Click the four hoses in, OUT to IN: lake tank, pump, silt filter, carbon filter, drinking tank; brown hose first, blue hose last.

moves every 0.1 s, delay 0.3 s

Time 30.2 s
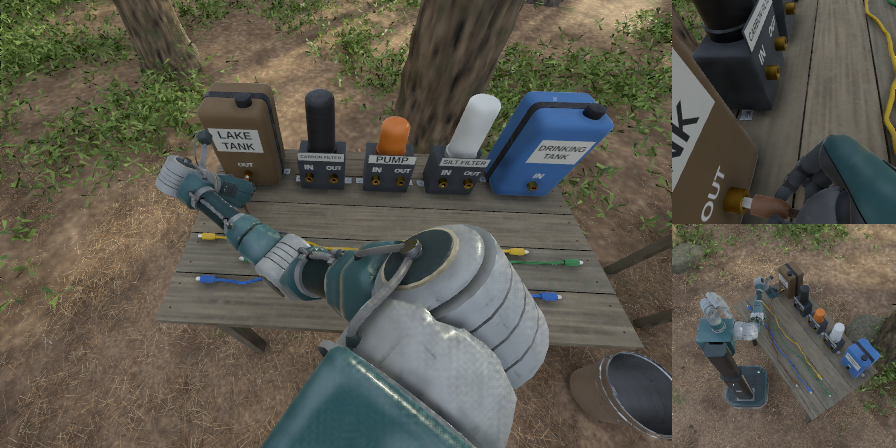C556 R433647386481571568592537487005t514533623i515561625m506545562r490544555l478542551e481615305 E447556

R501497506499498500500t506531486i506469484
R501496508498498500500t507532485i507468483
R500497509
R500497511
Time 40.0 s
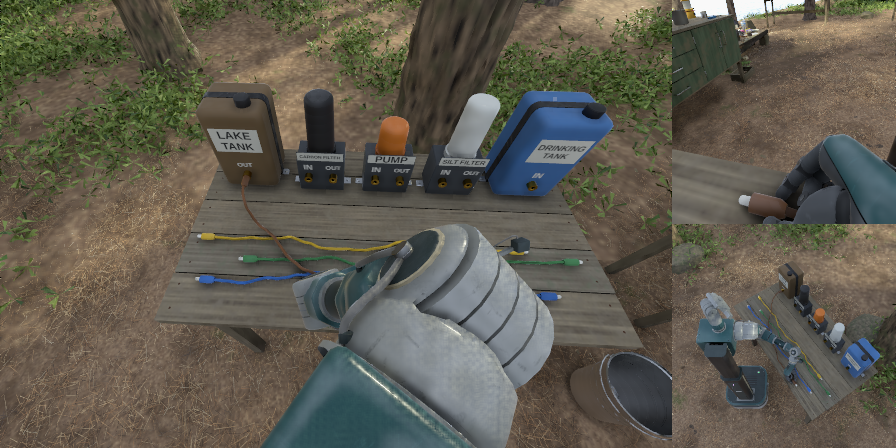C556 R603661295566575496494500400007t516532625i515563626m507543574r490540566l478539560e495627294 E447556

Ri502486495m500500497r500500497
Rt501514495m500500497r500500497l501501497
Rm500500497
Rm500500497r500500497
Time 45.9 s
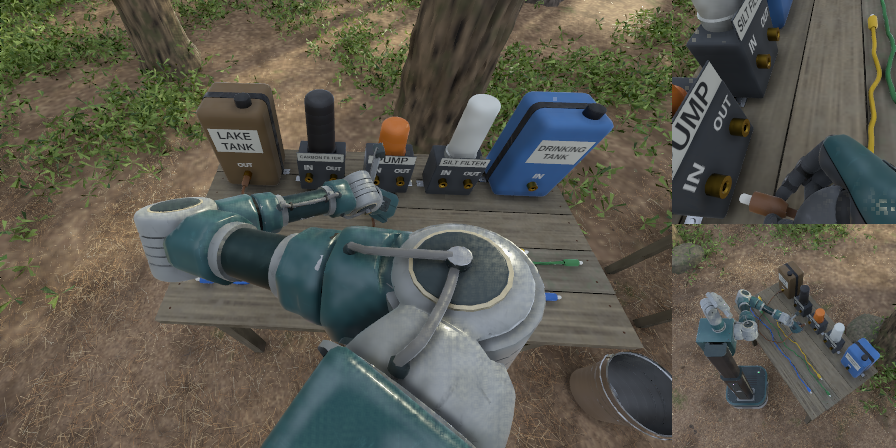C556 R529646373479572566592537489005t516533624i515562625m506545563r489543556l478541551e451584294 E447556

R500500498500500500500e520541475
Re520534480
hold
R500499499
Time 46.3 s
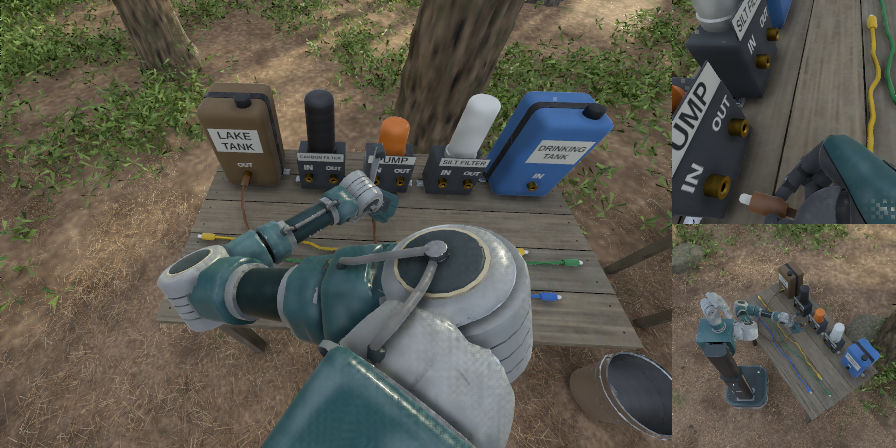C556 R529646372479572567592537489005t516533624i515562625m506545563r489543556l478541551e457601283 E447556

hold
hold
R501499499
R503499503498499500500
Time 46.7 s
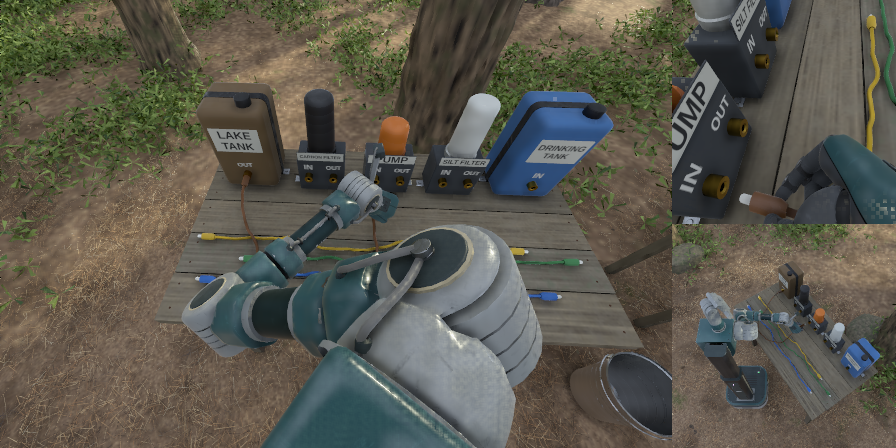C556 R529646373479572567592537489005t516533624i515562625m506545563r489543556l478541551e460605281 E447556

R505499507497498500500e502497518
R506498510497498501500e501494521
R505499509e500492520
R503499508499499500500e499492517
R502499507e498492514
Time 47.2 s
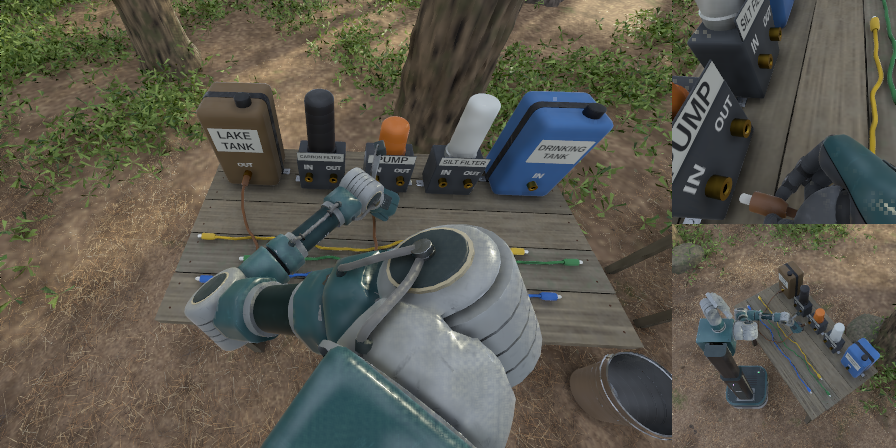C556 R530646375478573564592537490005t516533624i515562625m506545563r489543556l478541551e460604286 E447556

R501498507e498491513
R501499507e498491513
hold
R500499502t502515495i503484494
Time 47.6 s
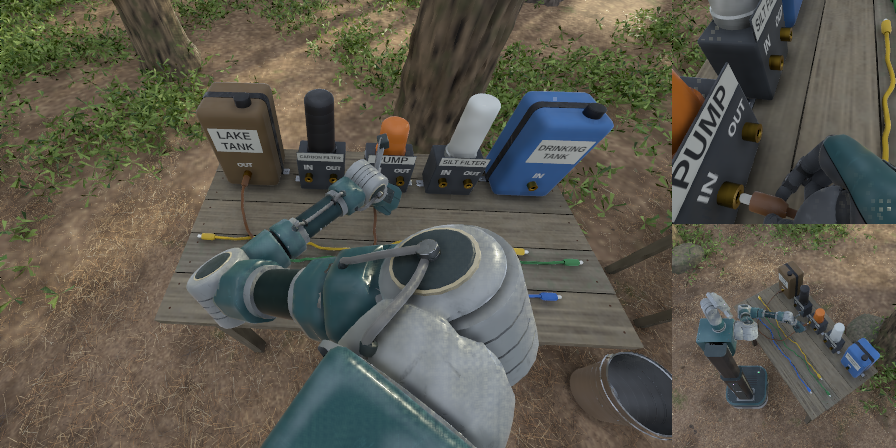C556 R531646378477574563592537490005t516533624i515562625m506545563r489543556l478541551e460601292 E447556

Rt503518494i503481493
Rt503521492i504478491
R499499502t504527488i505472487
R498500504502500500500t505531485i506468484
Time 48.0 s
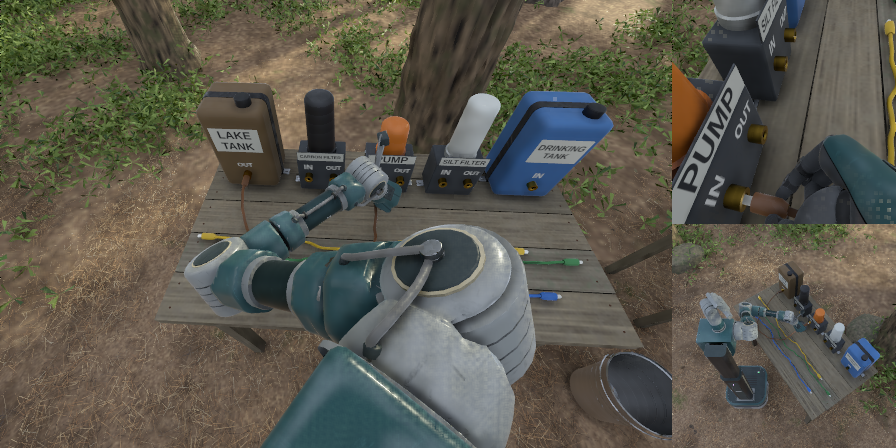C556 R531646380477574563592537490005t515534624i515562625m506545563r489543556l478541551e459600294 E447556

R498500507504500500500t506533484i507466482e498495504
R497499509t506532485e497491508
R497498511e497489511
R497498511e498489511
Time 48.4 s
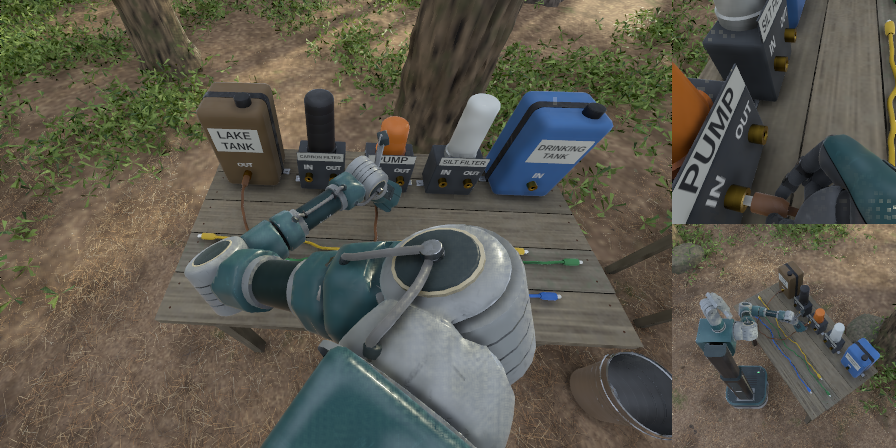C556 R531646381477574563592537490003t515535624i516562625m506545563r489543556l478541551e459599295 E447556

R496498513e499489512
R495498516t506533484i507467483e498488512
R495498517e499489512
Re500493509
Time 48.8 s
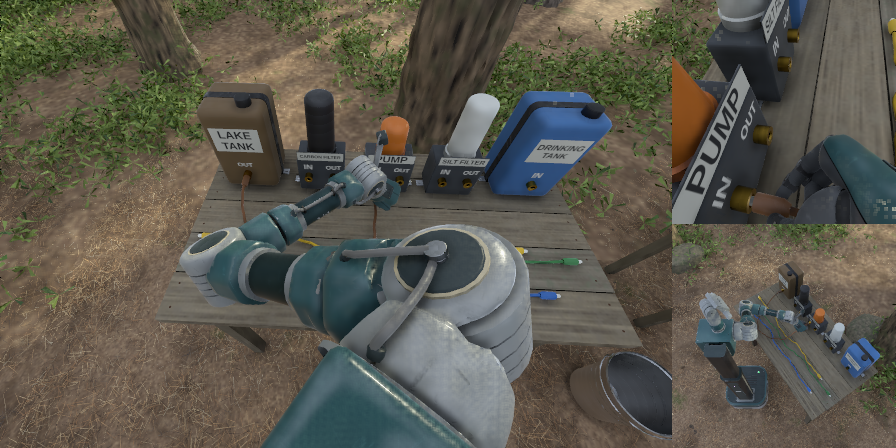C556 R531646383478573564592537490003t513535624i515562625m506545563r489543556l478541551e457595299 E447556

hold
hold
hold
R498499504501499500500t508523490i505472489e498493504
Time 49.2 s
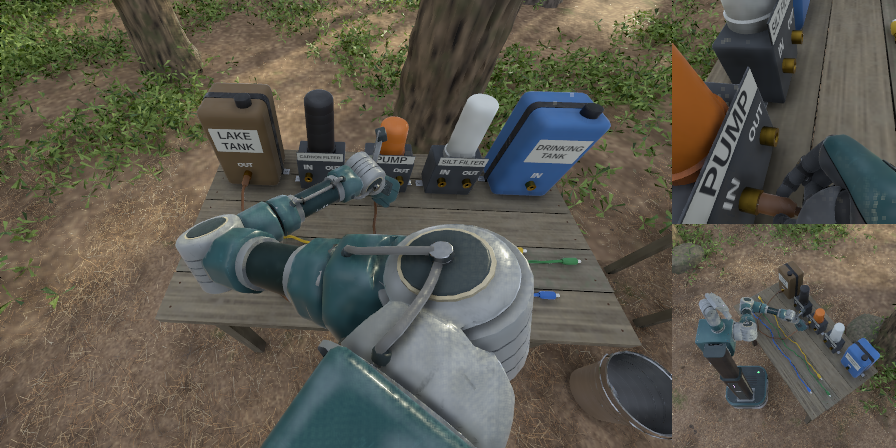C556 R531646385478574564592537490002t508537622i515564625m506545563r489543556l478541551e457592302 E447556

R500499499500499500500t503508498i502490498e496487507
R500499499t499500500i500501500e497489506
R500499500500500500500t499499500i499501500e499496503
Rt500499500i500502500
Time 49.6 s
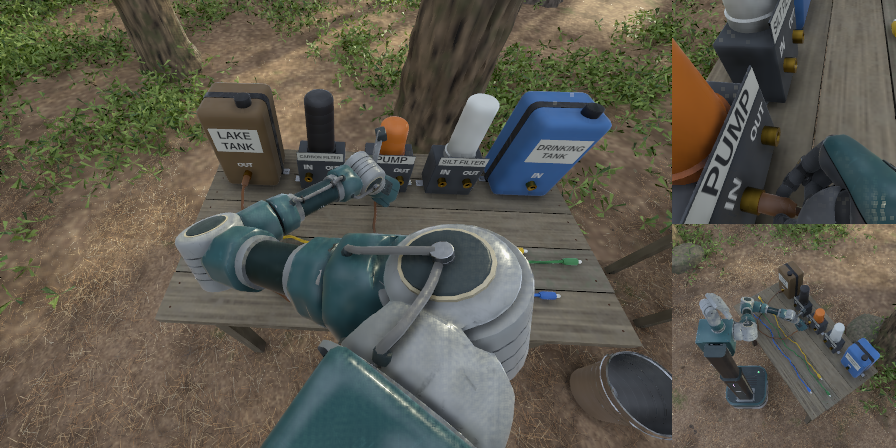C556 R531646384478574564592537489002t509537623i515564625m506545563r489543556l478541551e456589303 E447556

Rt500498500i500501500
Rt501492500i500505499m500500502r500499501l500499501
Rt504490501i500505499m500499506r500499502l501497503
Rt505492501i500503500r500498506l501498505
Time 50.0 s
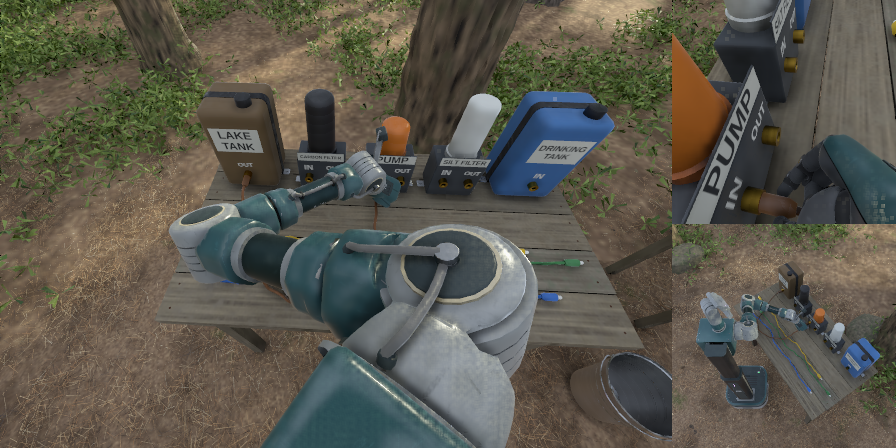C556 R531646384478574563592536489006t508535623i515567626m506545563r489543556l478541551e456588302 E447556

R500497497t505495501i500502500m500500506r500499504
R500490493t503497501i500500501m500500506r500498507e496489502
R501483488i500499500m500500505r500499505l500500502e492477505
R510478483500501500500t501498500i500499500e494471512
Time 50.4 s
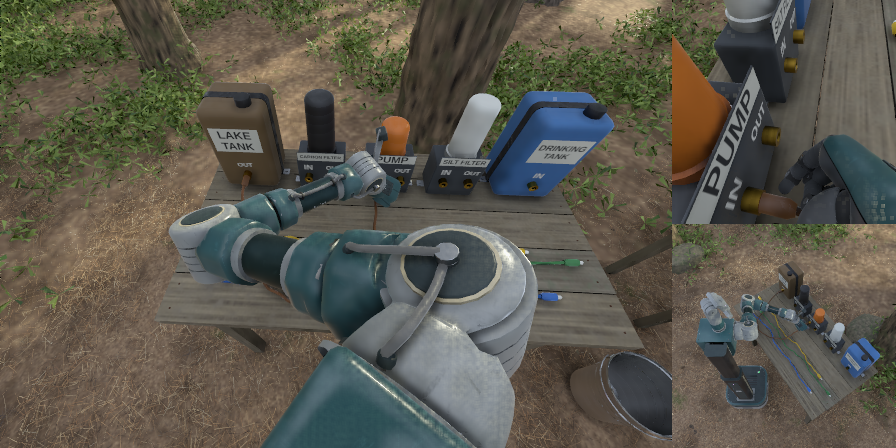C556 R531646384478574563593536489017t512526624i515571625m506544568r490541559l479539554e456588302 E447556

R523477480500502500500t501499500r500500502l500500502e499471520
R538481482500506499500m500500501e508469533
R548487484499511497500l501500502e516463543
R550492487497515496500e522465544
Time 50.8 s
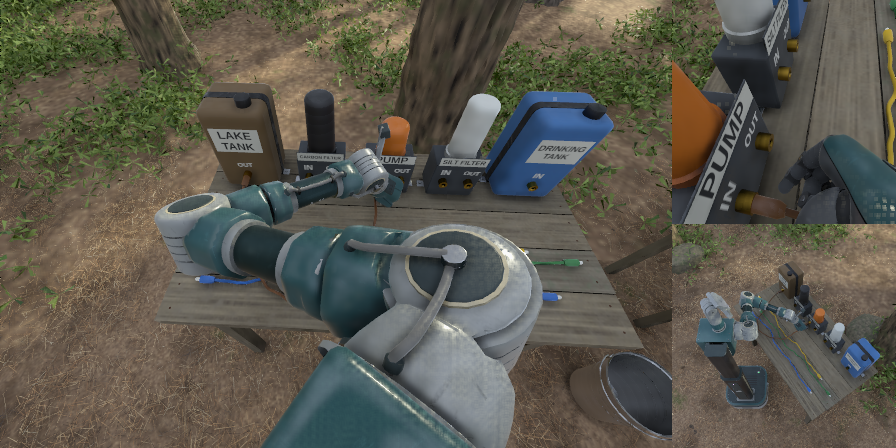C556 R534639379479574564592536489019t514523624i515571625m506543573r490540565l478539557e454578306 E447556

R548496489497517496500e524474538
R545498490497518496500e526482533
R544498490497519495500e528482531
R544498491496519495500e530479531
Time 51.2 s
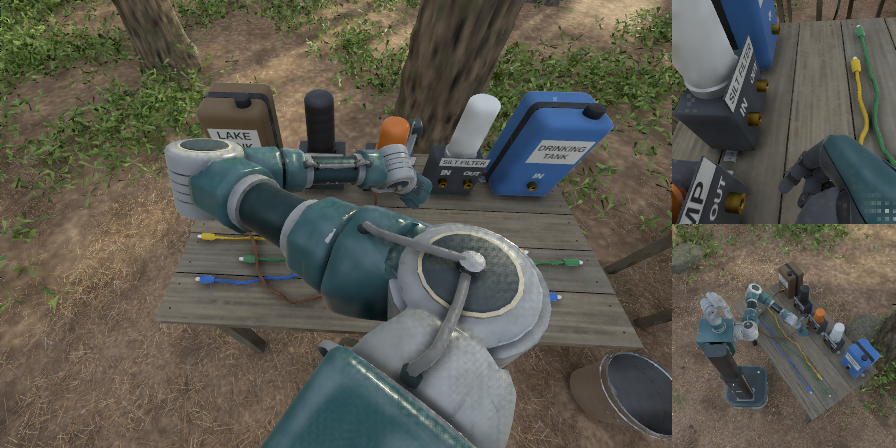C556 R553635373492576564591532473020t515523624i515571625m506543574r490540566l479539559e461565322 E447556

R544498492497519495500e532487528
R545498492497519495500e532493525
R545498491497519495500e530502521
R544498491497519495500e528516516
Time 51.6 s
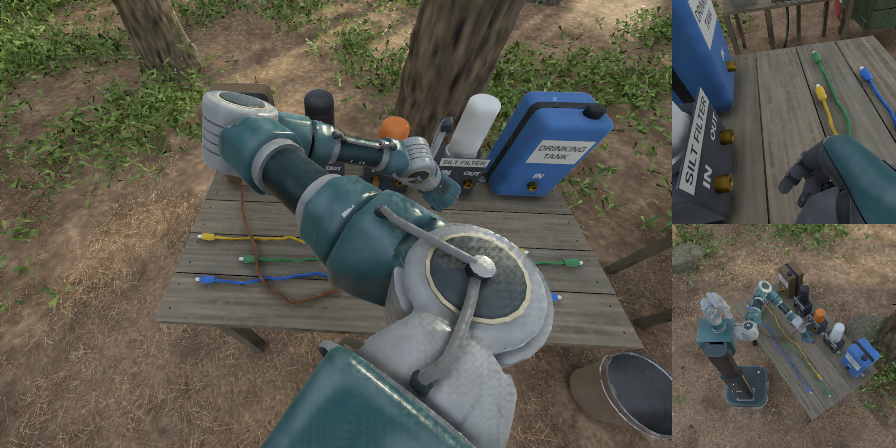C556 R572634369513579560582525448020t515523624i515571625m506543574r490540566l479539559e473558335 E447556

R544498491496519495500
R544498489496520495500
R544498488497520495500
R543499485497519495500
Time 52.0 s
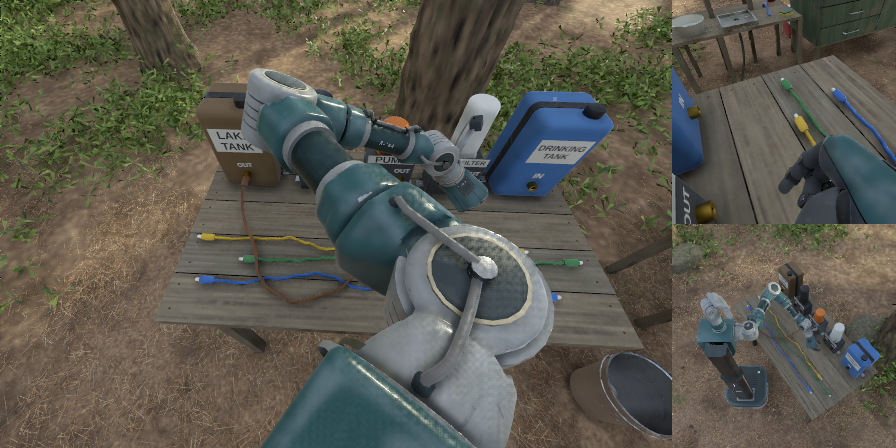C556 R590634366533580550567518428020t515523624i515571625m506543574r490540566l479539559e484563341 E447556

R542499483497518495500e537528506
R540500480497519495500e539524505
R538500477497519495500e540521504
R536501473497518495500e540520502
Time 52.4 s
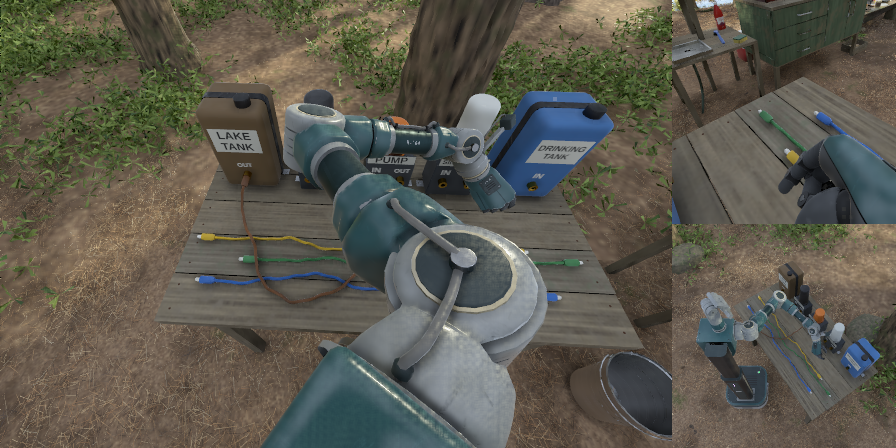C556 R609634361550579534546509411020t515523624i515571625m506543574r490540566l479539559e497577344 E447556

R534502469497518495500e540518500
R534504464498517496500e540515499
R534507460498514497500e540513497
R535512461499510498500e539513495
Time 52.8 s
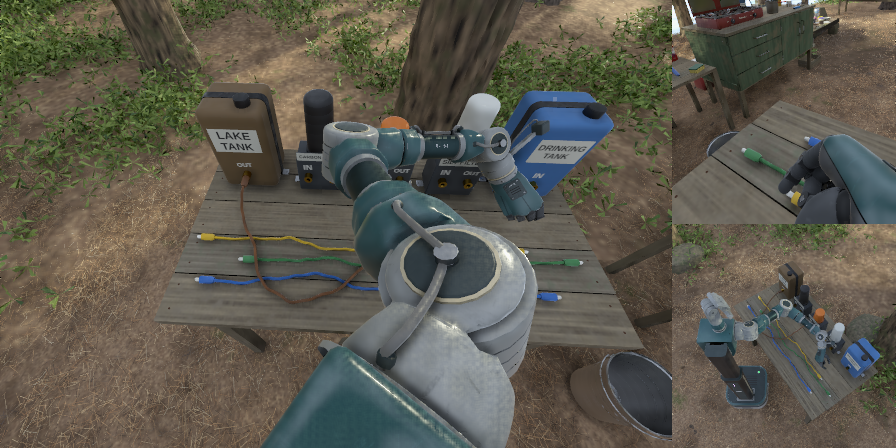C556 R625635351563576516521503402020t515523624i515571625m506543574r490540566l479539559e513585345 E447556

R533517465499506498500e537513493
R528523476
R521525486
R514522494
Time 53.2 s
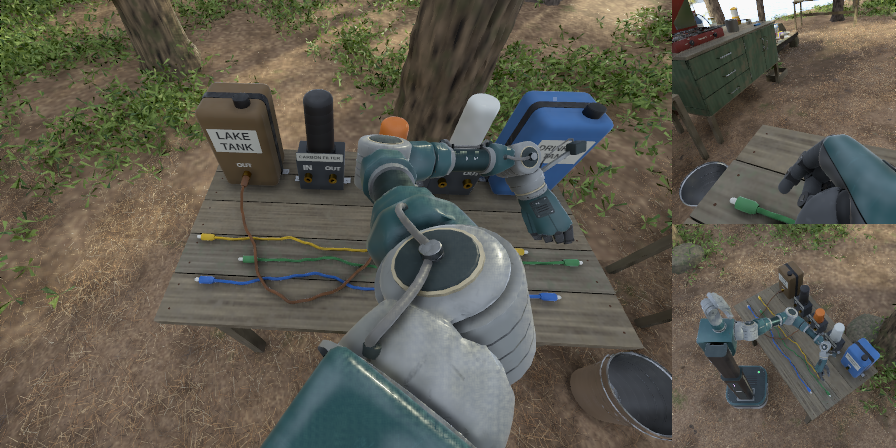C556 R640639335568574502503500400020t515523624i515571625m506543574r490540566l479539559e528590343 E447556

R508516497
R503508499
hold
hold
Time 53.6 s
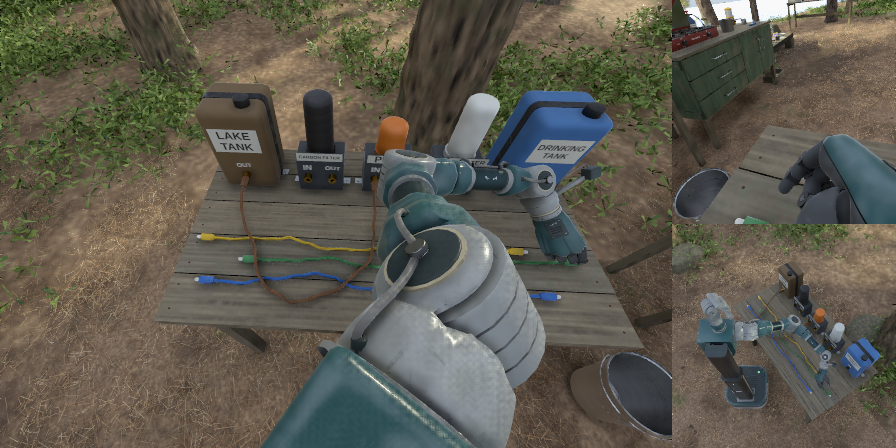C556 R648649330568573501502499400020t515523624i515571625m506543574r490540566l479539559e536595340 E447556

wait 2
R500500499
R502503499
R505508500500502500500e512509492
R508513501e518516486
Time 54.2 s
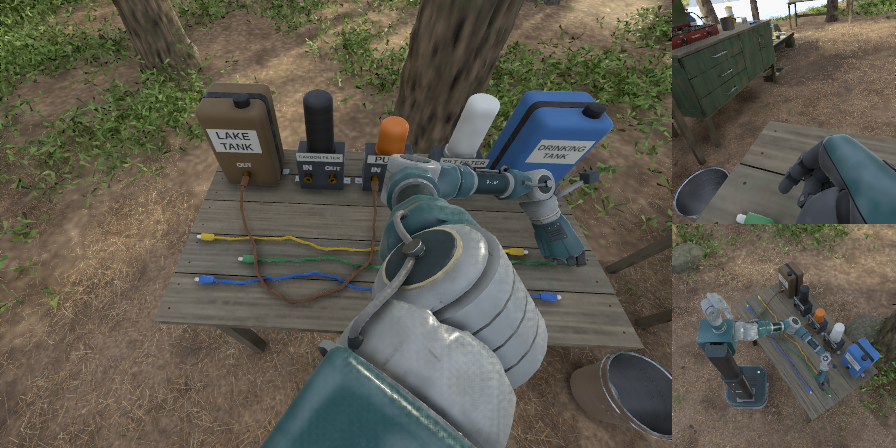C556 R648650330568573501502499400020t515523624i515571625m506543574r490540566l479539559e536595340 E447556

R510518501501503500500e522519482
R508520499e521518481
R504519499e516516483
R500516499e512514486
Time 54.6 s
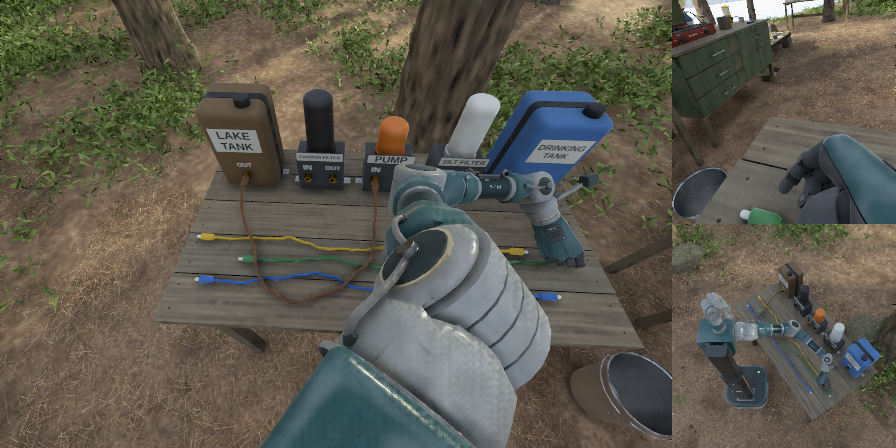C556 R652655331568573499499500400020t515523624i515571625m506543574r490540566l479539559e542601335 E447556

R499512499e509511488
R499506499e507506492
R498503499500500501500e506502496
Re505501498
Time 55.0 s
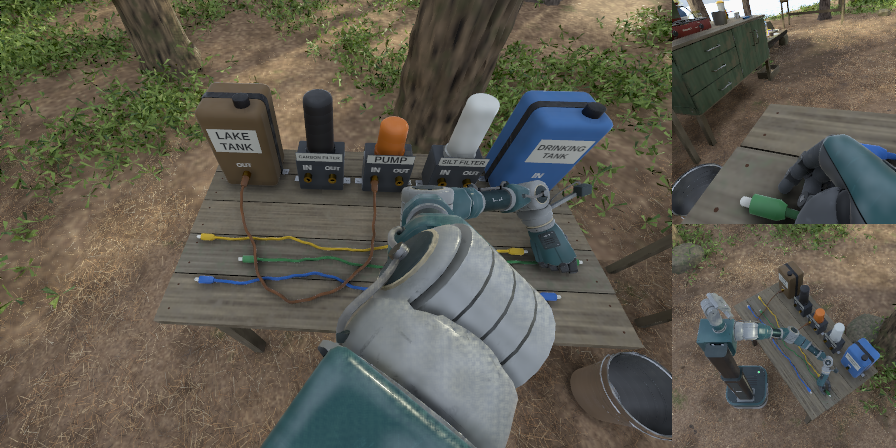C556 R653662331568573499498500400020t515523624i515571625m506543574r490540566l479539559e545606329 E447556

Rt498500500
hold
R499501499t497500500i499500500
R500500499
R500499499500501500500t496500500
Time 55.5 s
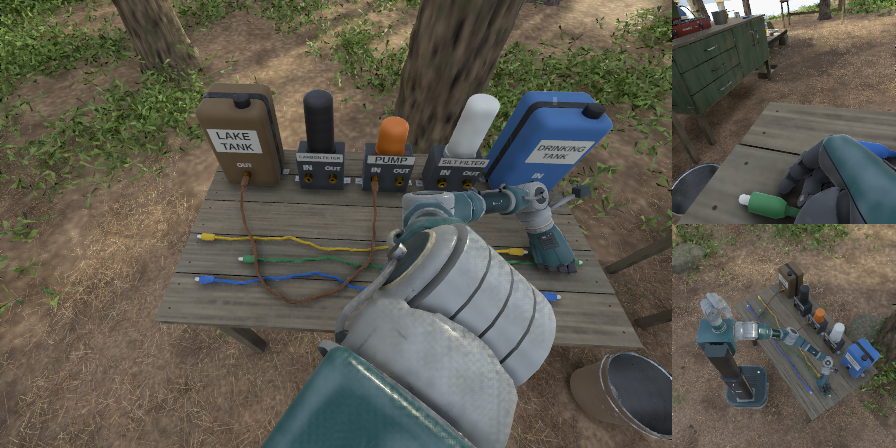C556 R653662331568573499498500400020t517523624i515571625m506543574r490540566l479539559e546607328 E447556

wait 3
Rt499505500i500495500
Rt500505500
Rt500506500i500495500
Rt499505500i500495500
